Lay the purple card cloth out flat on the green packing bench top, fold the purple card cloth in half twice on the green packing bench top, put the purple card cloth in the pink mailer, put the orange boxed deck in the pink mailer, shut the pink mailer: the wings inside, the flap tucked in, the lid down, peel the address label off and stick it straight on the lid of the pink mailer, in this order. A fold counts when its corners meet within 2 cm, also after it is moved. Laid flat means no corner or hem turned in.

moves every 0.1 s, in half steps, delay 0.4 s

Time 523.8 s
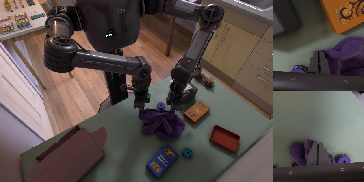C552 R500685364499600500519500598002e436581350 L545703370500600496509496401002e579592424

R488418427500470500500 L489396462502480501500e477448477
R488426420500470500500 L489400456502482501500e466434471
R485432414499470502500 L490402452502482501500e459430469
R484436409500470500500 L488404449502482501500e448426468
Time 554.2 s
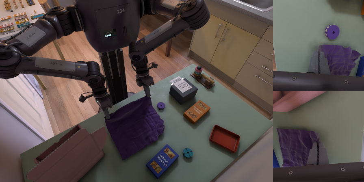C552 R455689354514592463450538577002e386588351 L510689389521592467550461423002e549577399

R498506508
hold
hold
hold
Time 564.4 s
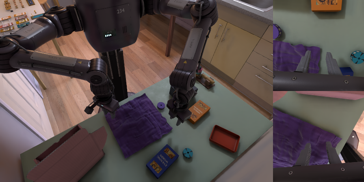C552 R462674349500600500411500545035e393579349 L542686345500600500554500416035e564579408

R533498478500406500500e542484498
R533500469501404498500e541486500
R532500463501404498500e543486501
R532502457498406499500e549486502 L499498502
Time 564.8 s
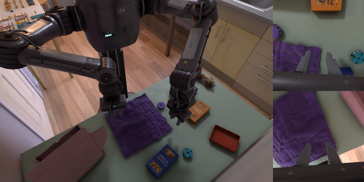C552 R470673347499600500403500475035e402574348 L542686345500600500554500416035e564579408

R533508453498406499500e555490504
R534512447500406500500
R534514441500408500500e555512502
R531520438501416498500e546532498
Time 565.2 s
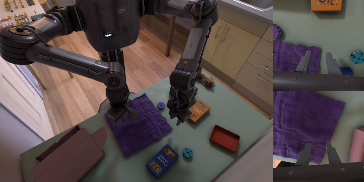C552 R477673340500600501438500422035e411570348 L542686345500600500554500416035e564579408

R524526438501426498500e546542498
R511536441500448500500e542550498
R502542445500468500500e537560499
R496538460500484500500e527554499
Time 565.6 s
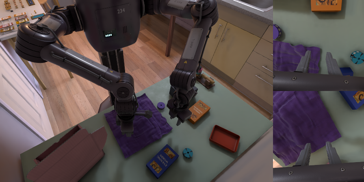C552 R486677326499600500512500401035e423569349 L542686345500600500554500416035e564579408

R496526476500494500500e522540502
R496512491500498500500
hold
R499496502
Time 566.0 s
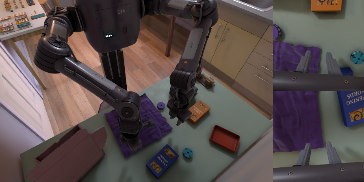C552 R488685313499600501546502411035e431580349 L542686345500600500554500416035e564579408

hold
R496500501 L498500501
R486510498 L494508500500502500500
R476526496 L488522497
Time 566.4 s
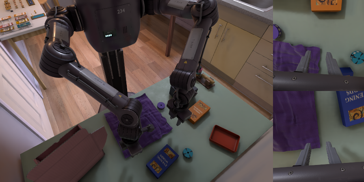C552 R488688311499600502547502412035e433584349 L542686345500600500554500416035e564579408

R469550494500502500500 L483542494502506501500
R467568491e498560499 L479558494504508501500
R477560494 L483560495502506501500
R487540501 L490550497499504502500
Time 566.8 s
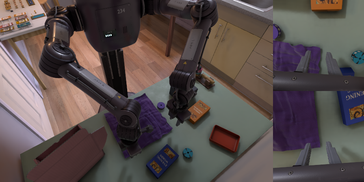C552 R486690310499600502547502412035e432585348 L542687345500600500554500416035e564580407

R497520503 L496536501e490538491
R499510504 L499524504e495536497
R499506504 L499516504
R499506504498502499494 L501510502501500498494
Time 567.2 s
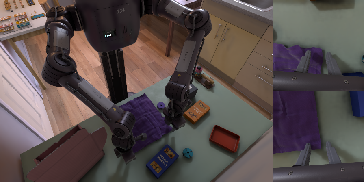C552 R481702308499600502546503411035e431594348 L538698343500600502550502414035e558587403

hold
R501506504500500500488 L501506502500500500488
hold
R499506504500500500482 L502506501498500499492
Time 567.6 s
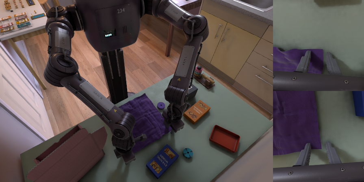C552 R481704308499600502546502411035e431596348 L538704343499600501549502413035e558593402

R499506502
R499506502500500500491 L501506502500500500492
R499506502500500500491 L501506502500500500492
R497506503500500500495 L502506501501500498495
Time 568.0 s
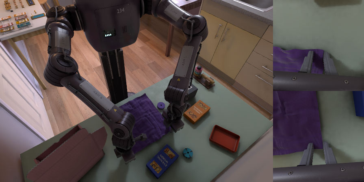C552 R481704309499600501546502411018e431596348 L538704343499600502549502413018e557594402

R499506504500500500495
L501508502
hold
R497506503 L499508502
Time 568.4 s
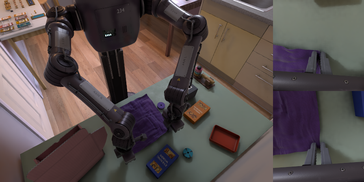C552 R481704308499600501546502411009e431596348 L537704343499600502549502413008e557594402

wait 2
R497494503
R499484504500500500540
R505474503
R510472509
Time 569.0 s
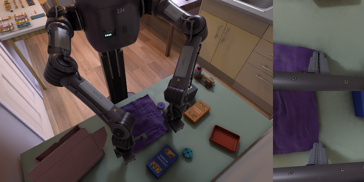C552 R481704308499600501546501411000e431596348 L538704343499600502549502413002e557594402

R508482508
hold
hold
hold
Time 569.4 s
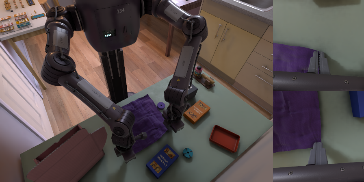C552 R482701309500600501546501411000e430594348 L538704343499600502549502413002e557594402

R499498502
hold
hold
hold
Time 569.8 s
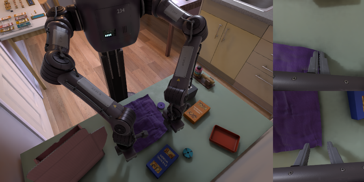C552 R482699309499600501546501411040e430592348 L538704343499600502549502413002e557594402

hold
hold
R498500501
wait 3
R498506501
R496516501498498499500
R498522501498496499500
R498524501498496499500
R499520502
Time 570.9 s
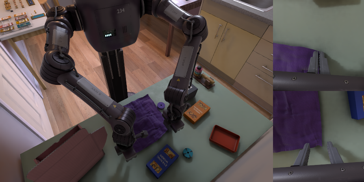C552 R482699309500600501546501411040e430592348 L538704343499600502549502413002e557594402

R499512502498500499494
R499510502
R501510502500500500488
R499510502
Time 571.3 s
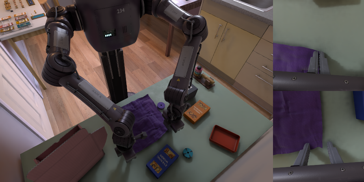C552 R482704309500600500548500412040e430595348 L538704343499600502549502413002e557594402

R499510502498500499482
hold
R500510500498500499493
hold
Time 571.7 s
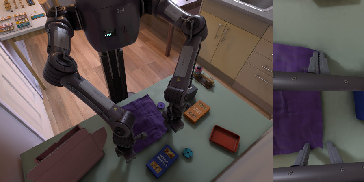C552 R482704309500600500548500412033e431595348 L538704343500600502549502413002e557594402

R498510499498500499492
R498510499498500499492
R500510500
R498510499
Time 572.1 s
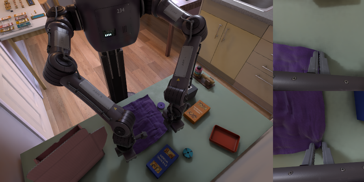C552 R482704310500600500548500412016e431595348 L538704343500600502549502413002e557594402

R498510499500500500495
hold
R499510504
hold
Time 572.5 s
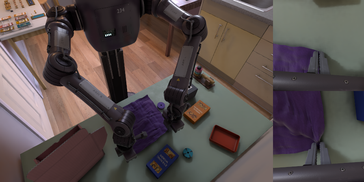C552 R482704310500600500548500412007e431595348 L538704343499600502549502413002e557594402

hold
R498496506495500505500 L498492506
R497478510491500512500 L496474507
R494446515487500519500 L491446512
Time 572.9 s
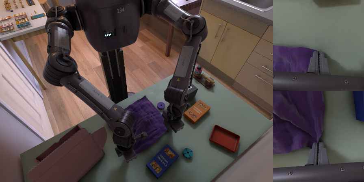C552 R482704309500600500548500412002e431595348 L538704343499600502549502413002e557594402

R489420526483500525500 L483422525
R484414539484502521500 L475414539
R479420548488500513500 L469420548e523452523
R473430555 L463430556498500499500e521456524
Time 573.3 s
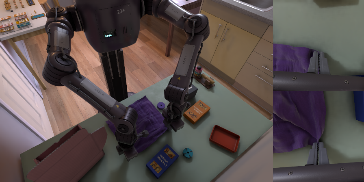C552 R482701310494600495548499413002e431593348 L537701343500600502549502413002e558592403

R468444560498498501500 L457442563496498499500
R464464565493494496500 L455460569491496494500
R465486570487490493500 L454480573486494490500
R466518566486488490500 L457510571482494489500
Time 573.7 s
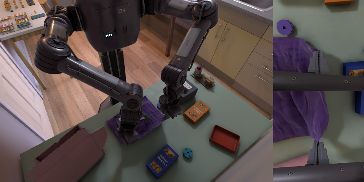C552 R478683319482597484549495413002e430581348 L532683352500600501549501413002e565581408

R467544562486488490500 L462538569482494489500e491516487
R470556558486488490500 L464556565483492487500
R471558555486486490500 L466562559483492487500
R473554549488486484500 L469560556482494489500
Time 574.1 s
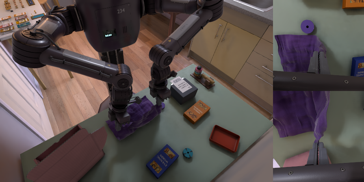C552 R471677333487596476554487417002e418573348 L522676367505600492552490415002e570576414

R474548545493488480500e439552497 L474552553482494489500
R478536536503492474500e393556505 L479540542486494492500
R484522523511496472500e372544523 L486526529491496494500
R491510512512498476500e393528530 L494514517
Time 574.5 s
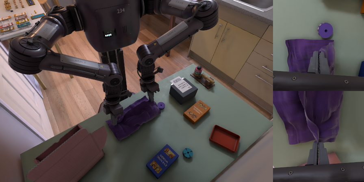C552 R464689345497594465560474425002e413578346 L514688381515597479555474421002e566581409

R497504505508500484500e431518526 L497508510
R501500502504500493500
hold
hold
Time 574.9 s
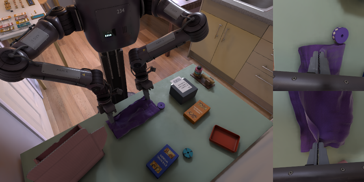C552 R460696352516594469558465426002e393589348 L510696389522593471556464425002e557590401

R499500502
hold
hold
hold
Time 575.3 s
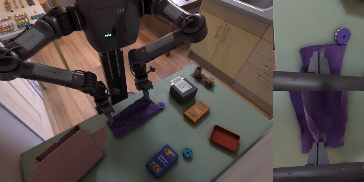C552 R460697352521593471556464425002e384591351 L510697390522593472556464425002e556591401

L499500502
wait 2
R492502506 L496502509
R483506510e476516512 L492506516
R474510512e460526520 L486510521
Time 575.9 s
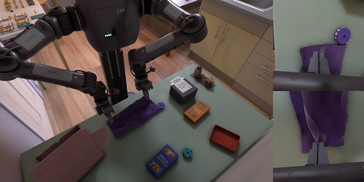C552 R460697352521593471556464425002e384591352 L510697389522593472556464425002e556592401

R470512513e457524524 L483510525
R474512514e463522523 L484510521
R480508511 L489508518
R490504506 L497504510
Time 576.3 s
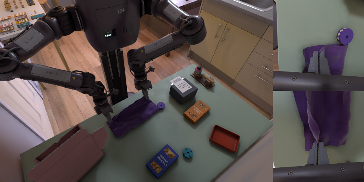C552 R458698353521594472556465425002e381592353 L509698391521593471556464425002e554593400

hold
hold
hold
hold
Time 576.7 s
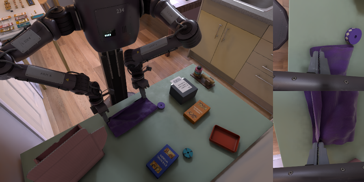C552 R452700355522593472556464425002e373597358 L505700395521593471556464425002e550596398

R498498501 L497500512e489496495
R497498503500500500522 L494500515500500500522e482490491
L497498512e489492495
Le499494498
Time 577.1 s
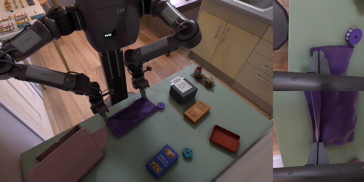C552 R452701355522593472556464425002e372597358 L505700395521593471556464425002e550596398

hold
hold
hold
R499498502 L501498502
